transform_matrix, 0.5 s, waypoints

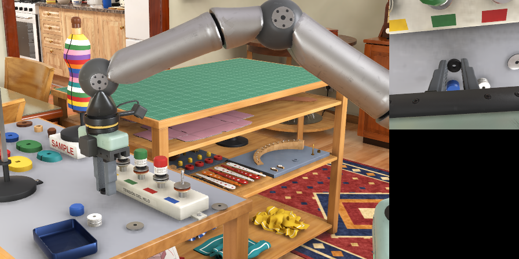R 669 158 41, -1 0 -100, -87 50 1, 22. Base. Camera 207 1084 465, 27 -92 -29, -96 -28 0
matrix: -0.501 -0.866 -0.010 0.669 -0.866 0.501 -0.001 0.158 0.005 0.008 -1.000 0.041; gripper: 0.022
base: 0.000 0.000 0.000

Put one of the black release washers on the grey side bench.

matrix: -0.500 -0.866 -0.002 0.673 -0.866 0.500 0.001 0.159 0.000 0.002 -1.000 0.012; gripper: 0.000
